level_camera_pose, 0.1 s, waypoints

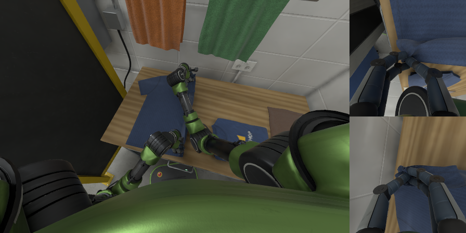R 117 573 613, 51 75 43, 4 47 -88, 0, tips 0 -4 145, 12 8 147, -12 9 146. L 38 658 152, 33 93 -15, 32 4 95, 0, tips 0 4 144, 12 -9 146, -12 1 143. Base. Head -8 62. Camera 1550, 0 88 47, 100 0 0
R529643403551575543504547412000t500500500i500500500m500500500 L510665288533593485532504595000t500500500i500500500m500500500 B500500500 E500500

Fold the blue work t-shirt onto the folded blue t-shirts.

R535641402548576543501549413000t500531478i500474486m500475486 L512664287530594485534504594000t500471479i500526486m500515491
